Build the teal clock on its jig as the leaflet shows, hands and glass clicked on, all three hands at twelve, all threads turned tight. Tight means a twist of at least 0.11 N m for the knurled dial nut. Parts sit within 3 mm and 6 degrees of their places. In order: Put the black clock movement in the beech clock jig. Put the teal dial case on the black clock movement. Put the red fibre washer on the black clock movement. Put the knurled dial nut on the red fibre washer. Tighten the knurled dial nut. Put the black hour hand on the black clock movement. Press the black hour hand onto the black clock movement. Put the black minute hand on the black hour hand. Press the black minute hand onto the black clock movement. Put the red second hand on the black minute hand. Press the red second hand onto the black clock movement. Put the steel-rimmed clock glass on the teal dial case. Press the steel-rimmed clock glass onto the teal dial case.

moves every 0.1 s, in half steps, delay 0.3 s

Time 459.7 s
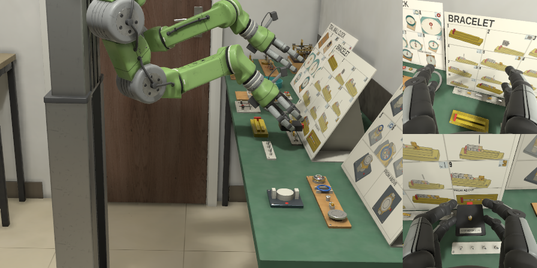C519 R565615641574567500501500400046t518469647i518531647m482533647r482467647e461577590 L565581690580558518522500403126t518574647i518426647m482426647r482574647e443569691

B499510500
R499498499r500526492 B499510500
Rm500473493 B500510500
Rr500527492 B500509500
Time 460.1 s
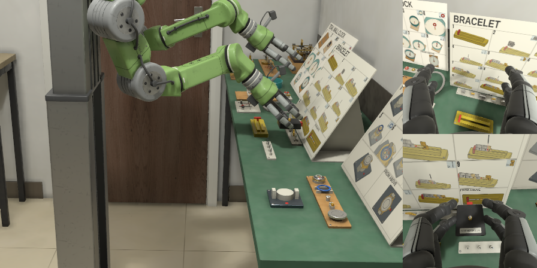C519 R565615645574567500501500400046t518469647i518531647m482533647r482467647e460577594 L565582694580558518522500403126t518574647i518426647m482426647r482574647e442569695

Rm500472492 B500508500
B499507500
B499506499
Rr500528492 B500505500
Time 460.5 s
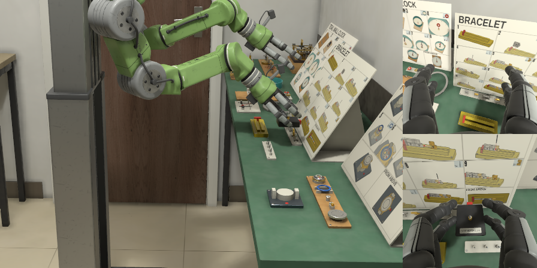C519 R564615649574567500501500400046t518469647i518531647m482533647r482467647e460577598 L565581698580558518522500403126t518574647i518426647m482426647r482574647e442569699

Rm500471492
hold
Rm500470491 B499501499
Rr500528491 B499502499
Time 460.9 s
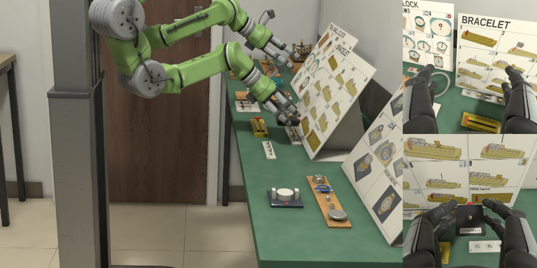C519 R564615651574567500501500400046t518469647i518531647m482533647r482467647e460577600 L564581701580558518522500402126t518574647i518426647m482426647r482574647e442569701

Rr500529491 B500504500
B500506501
Rm500469491 B500508500
B499508500
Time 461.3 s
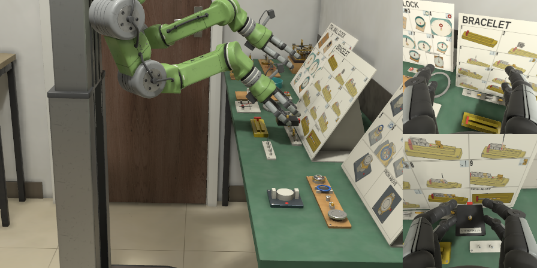C519 R564615651574567500501500400046t518469647i518531647m482533647r482467647e460577601 L565581701580558518522500402126t518574647i518426647m482426647r482574647e442569702

Rm500469490r500530491 B499509500
B499510500
Rm500468490 B500510499
Rr500530490 B500510500
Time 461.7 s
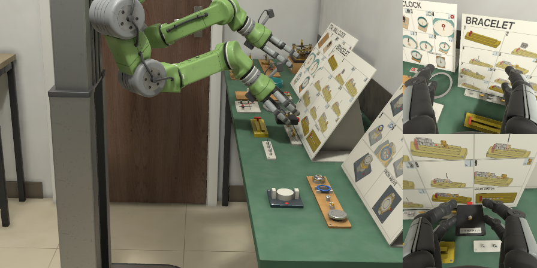C519 R564615655574567500501500400046t518469647i518531647m482533647r482467647e460577604 L564582704580558518522500402126t518574647i518426647m482426647r482574647e442569705

Rr500531490 B499510500
B499510500
Rm500467489 B499510500
B500509500
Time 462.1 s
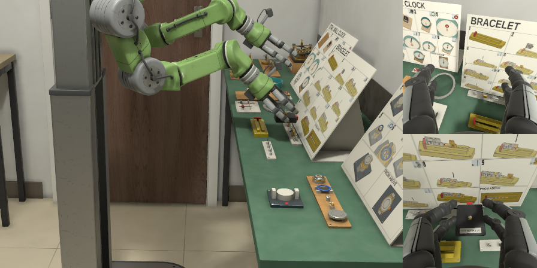C519 R564615660574567500501500400046t518469647i518531647m482533647r482467647e459577609 L564581709580558518522500402126t518574647i518426647m482426647r482574647e442569709

B500507500
Rr500532490 B500505500
Rm500466489 B499504500
hold
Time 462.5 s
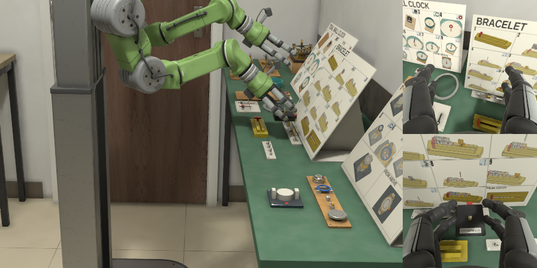C519 R563615663574567500501500400046t518469647i518531647m482533647r482467647e459577612 L564581713580558518522500402126t518574647i518426647m482426647r482574647e441569713

Rr500532489 B500501500
Rm500466488r500533489 B500501500
B500503500
Rm500465488 B500504500
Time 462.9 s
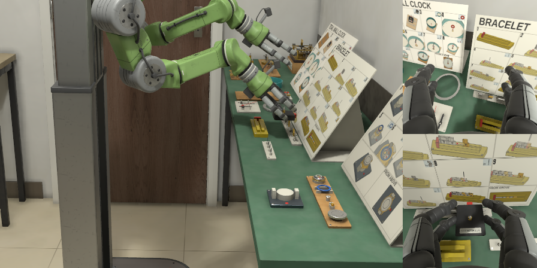C519 R563615665574567500501500400046t518469647i518531647m482533647r482467647e459577613 L564582714580558518522500402126t518574647i518426647m482426647r482574647e441569714

B500506500
Rr500534489 B500507500
B499509500
Rm500464487r500534488 B499510500
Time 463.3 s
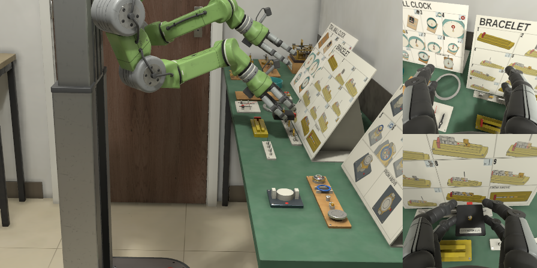C519 R563615666574567500501500400046t518469647i518531647m482533647r482467647e459577615 L564581715580558518522500402126t518574647i518426647m482426647r482574647e441569716

B499510500
B500510500
Rr500535488 B500510500
B499510500
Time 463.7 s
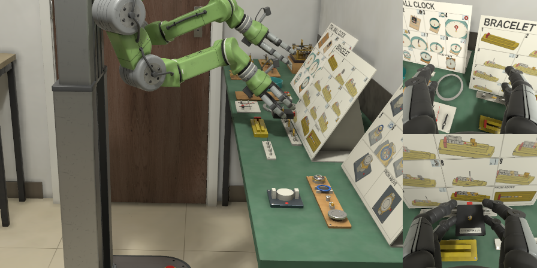C519 R563615670574567500501500400046t518469647i518531647m482533647r482467647e459577619 L563581719580558518522500402126t518574647i518426647m482426647r482574647e441569720

Rm500463487 B499510500
B499509500
Rm500463486 B500508500
Rr500536487 B500507500
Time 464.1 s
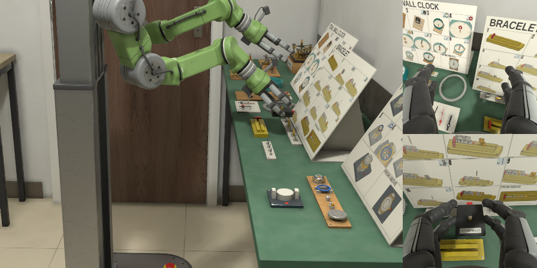C519 R563615674574567500501500400046t518469647i518531647m482533647r482467647e458577623 L563582723580558518522500402126t518574647i518426647m482426647r482574647e440569724

B500506500
Rm500462486 B499504500
B500503500
Rr500537487
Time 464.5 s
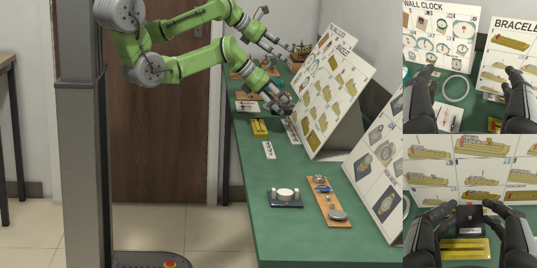C519 R562615677574567500501500400046t518469647i518531647m482533647r482467647e458577626 L563581727580558518522500402126t518574647i518426647m482426647r482574647e440569727

hold
B499502500
Rr500537486 B499504499
B499506499
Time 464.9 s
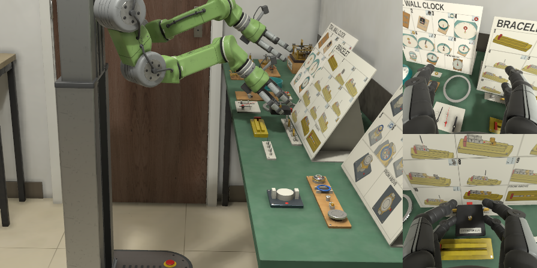C519 R562615678574567500501500400046t518469647i518531647m482533647r482467647e458577627 L563581728580558518522500402126t518574647i518426647m482426647r482574647e440569728

Rr500538486 B500508500
B500509501
B500510500
B499510500
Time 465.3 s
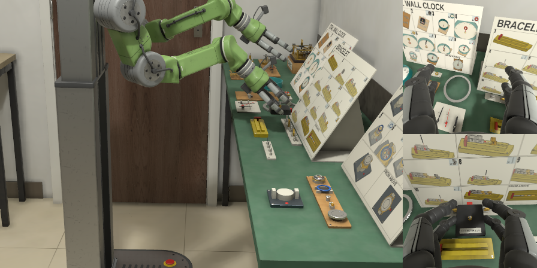C519 R562615679574567500500500400046t518469647i518531647m482533647r482467647e458577629 L562581729580558518522500402126t518574647i518426647m482426647r482574647e440569730

B499510500
B499510500
B500510500
B500510500
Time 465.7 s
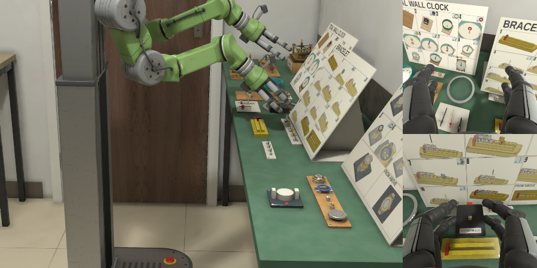C519 R562615685574567500501500400046t518469647i518531647m482533647r482467647e458577634 L562582734580558518522500402126t518574647i518426647m482426647r482574647e440569734

B499509500
B499508500
B500507500
B500506500
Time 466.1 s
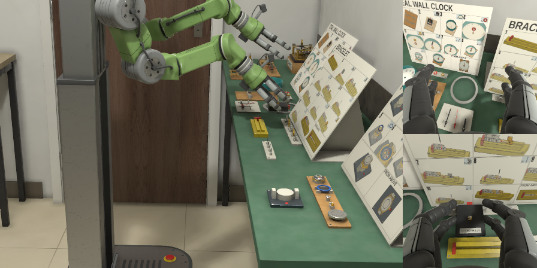C519 R562615688574567500501500400046t518469647i518531647m482533647r482467647e457577638 L562581737580558518522500402126t518574647i518426647m482426647r482574647e439569738

B500504500
hold
hold
B499501500
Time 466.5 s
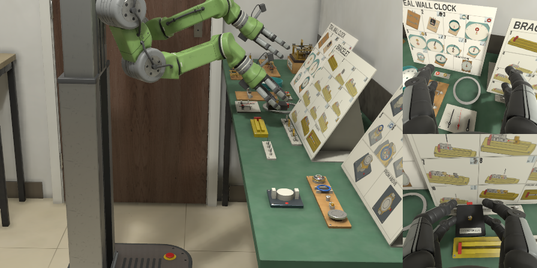C519 R561615691574567500501500400046t518469647i518531647m482533647r482467647e457577640 L562581740580558518522500402126t518574647i518426647m482426647r482574647e439569741

B499503499
B500505499
B500506500
B499508501
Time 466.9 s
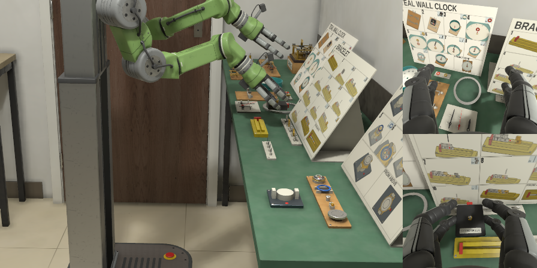C519 R561615691574567500501500400046t518469647i518531647m482533647r482467647e457577641 L562581741580558518522500402126t518574647i518426647m482426647r482574647e439569742

B499509500
B500510500
B500510500
B499510500
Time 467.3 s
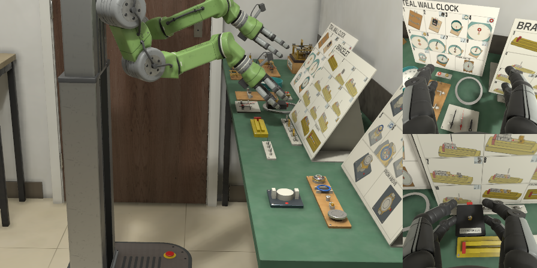C519 R561615694574567500501500400046t518469647i518531647m482533647r482467647e457577644 L561581744580558518522500402126t518574647i518426647m482426647r482574647e439569745

B499510500
B499510500
B500510500
B500509500
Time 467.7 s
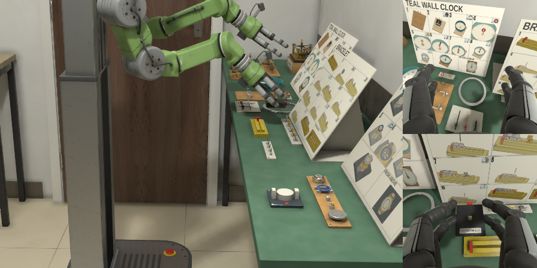C519 R561615699574567500500500400046t518469647i518531647m482533647r482467647e456577648 L561582748580558518522500402126t518574647i518426647m482426647r482574647e439569749

B500508500
B499507500
B499505500
B500504500
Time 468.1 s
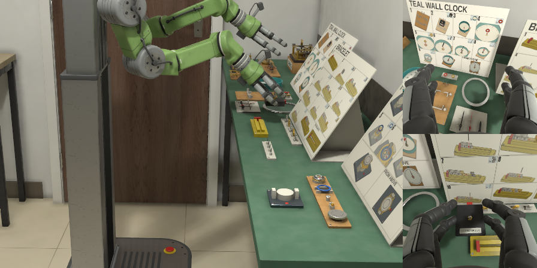C519 R561615703574567500501500400046t518469647i518531647m482533647r482467647e456577652 L561581752580558518522500402126t518574647i518426647m482426647r482574647e439569753

hold
hold
B499501500
B499503500
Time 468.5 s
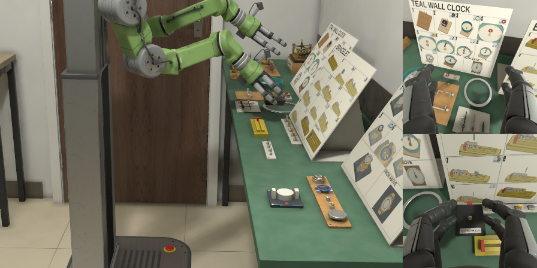C519 R560615705574567500501500400046t518469647i518531647m482533647r482467647e456577654 L561581754580558518522500402126t518574647i518426647m482426647r482574647e438569755

B500505499
B500506499
B500508500
B499509501
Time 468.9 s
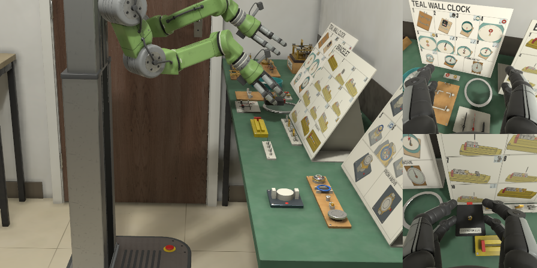C519 R560615705574567500500500400046t518469647i518531647m482533647r482467647e456577655 L561581754580558518522500402126t518574647i518426647m482426647r482574647e438569756

B499510500
B499510500
B500510500
B500510500
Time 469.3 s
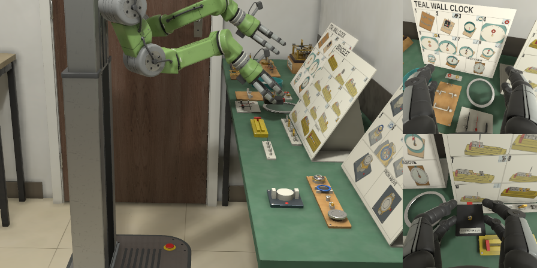C519 R560615709574567500500500400046t518469647i518531647m482533647r482467647e456577658 L561582758580558518522500402126t518574647i518426647m482426647r482574647e438569759

B499510500
B499510500
B499509500
B500508500
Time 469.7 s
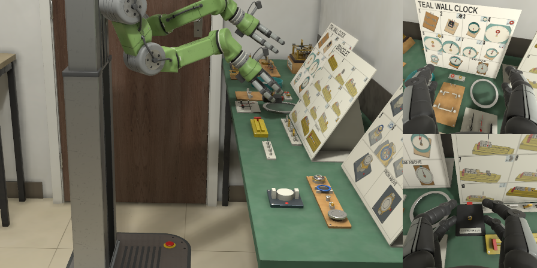C519 R560615714574567500500500400046t518469647i518531647m482533647r482467647e455577663 L560581763580558518522500402126t518574647i518426647m482426647r482574647e438569764

B500506500
B500505500
B499504500
hold
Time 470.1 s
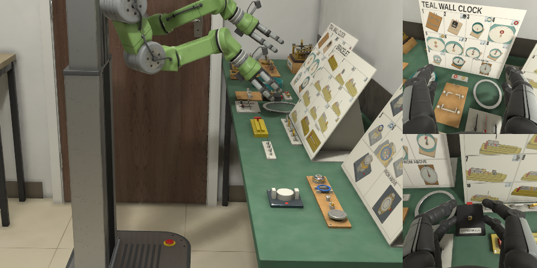C519 R559615717574567500500500400046t518469647i518531647m482533647r482467647e455577666 L560581766580558518522500402126t518574647i518426647m482426647r482574647e438569767

hold
B500501500
B500503500
B500505499
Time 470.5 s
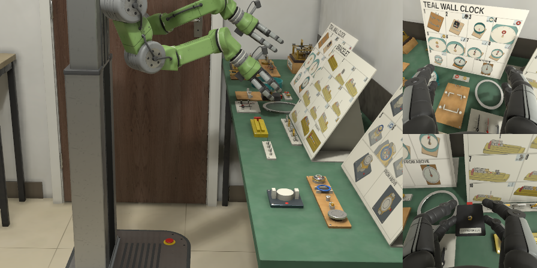C519 R559615718574567500500500400046t518469647i518531647m482533647r482467647e455577667 L560582767580558518522500402126t518574647i518426647m482426647r482574647e437569768

B500507500
B500508500
B499509500
B499509500
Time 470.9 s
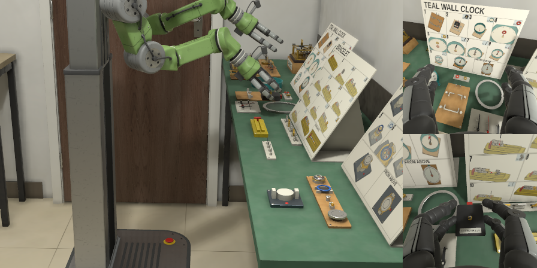C519 R559615719574567500500500400046t518469647i518531647m482533647r482467647e455577669 L560581768580558518522500402126t518574647i518426647m482426647r482574647e437569770

B499510500
B500510500
B500511500
B499510500
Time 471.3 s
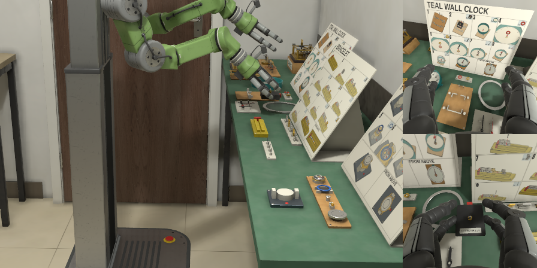C519 R559615723574567500500500400046t518469647i518531647m482533647r482467647e455577673 L559581772580558518522500402126t518574647i518426647m482426647r482574647e437569774

B499510500
B499509500
B500508500
B500506500
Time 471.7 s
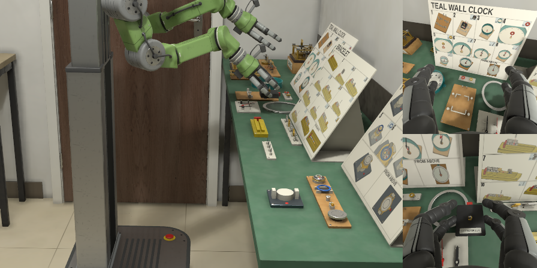C519 R559615728574567500500500400046t518469647i518531647m482533647r482467647e454577677 L559582777580558518522500402126t518574647i518426647m482426647r482574647e437569778

B500505500
hold
B500502500
hold
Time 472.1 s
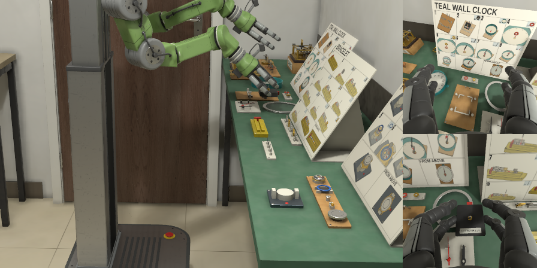C519 R558615731574567500500500400046t518469647i518531647m482533647r482467647e454577680 L559581780580558518522500402126t518574647i518426647m482426647r482574647e437569781

B500502500
B499503500
B499505499
B500507499
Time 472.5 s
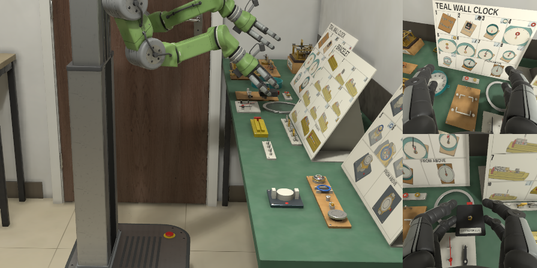C519 R559615731574567500500500400046t518469647i518531647m482533647r482467647e454577681 L559581781580558518522500402126t518574647i518426647m482426647r482574647e437569782

B500508500
B499509500
B499510500
B500510500
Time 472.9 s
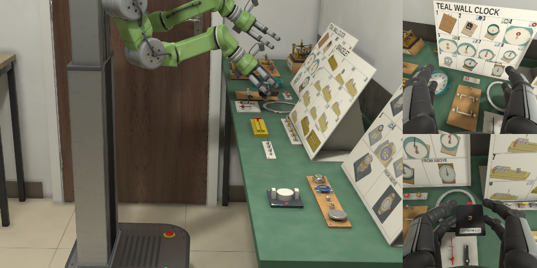C519 R558615733574567500500500400046t518469647i518531647m482533647r482467647e454577683 L559581782580557518522500402126t518574647i518426647m482426647r482574647e436569784

B500510500
B499510500
B499510500
B499510500
